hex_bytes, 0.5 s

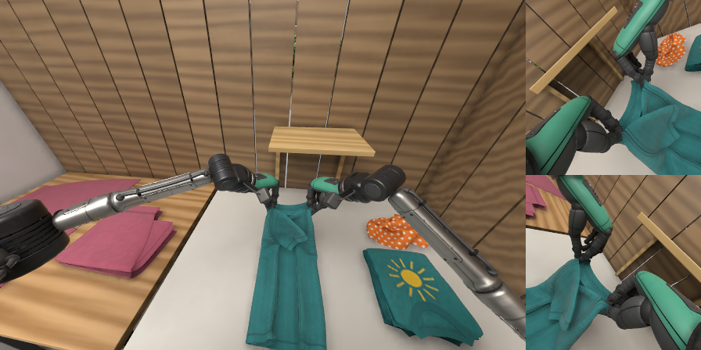R 147 366 390, -9 98 17, -45 -19 87, 0, tips 15 42 124, 22 51 126, 4 49 126, -13 47 122, -28 49 110. L 18 368 409, 12 98 13, -69 18 -70, 0, tips 16 -40 125, 23 -51 126, 9 -52 127, -12 -47 121, -28 -49 110. Base. Camera 1343, -1 54 84, 100 1 0

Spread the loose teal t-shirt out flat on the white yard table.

8507AB7867B2809804FFF8008008008008008008008008008008008008008008008518527958338127F9FFF800800800800800800800800800800800800800800800800800800
